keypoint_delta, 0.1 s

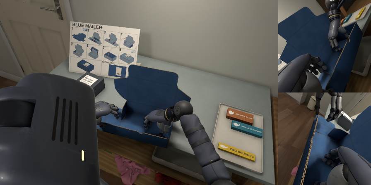R 78 783 564, -2 100 -1, -83 -1 56, 54, tips 16 12 125, 21 80 126, 4 82 126, -12 81 122, -27 83 109. L -121 728 573, 25 94 22, -81 33 -49, 52, tips 15 -13 124, 21 -80 126, 4 -80 126, -13 -81 122, -27 -83 109. Base. Camera 1601, 1 69 72, 100 -1 0

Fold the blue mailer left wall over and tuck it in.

R504525500489498500514502484t499504500i499501500m500495501r500500500l500500500 L507503526513500502518488504t500500500r500500500 B500500500
